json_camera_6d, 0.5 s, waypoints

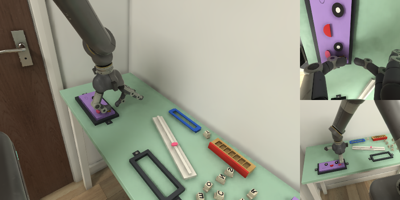R -153 30 790, 4 78 63, 79 -41 46, 19, tips 0 -21 156, 30 121 160, 0 21 160, -30 121 160. Camera 509, 7 -83 -56
{"arm": {"position": [-0.153, 0.030, 0.790], "rotation": [-0.613, -0.477, 0.629, 0.789, -0.409, 0.459], "gripper": 0.019, "thumb": [0.000, -0.021, 0.156], "index": [0.030, 0.121, 0.160], "middle": [0.000, 0.021, 0.160], "ring": [-0.030, 0.121, 0.160]}}

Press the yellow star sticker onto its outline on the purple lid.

{"arm": {"position": [-0.153, 0.031, 0.791], "rotation": [-0.613, -0.477, 0.630, 0.789, -0.409, 0.458], "gripper": 0.021, "thumb": [0.000, -0.022, 0.158], "index": [0.030, 0.125, 0.156], "middle": [0.000, 0.021, 0.160], "ring": [-0.030, 0.126, 0.156]}}
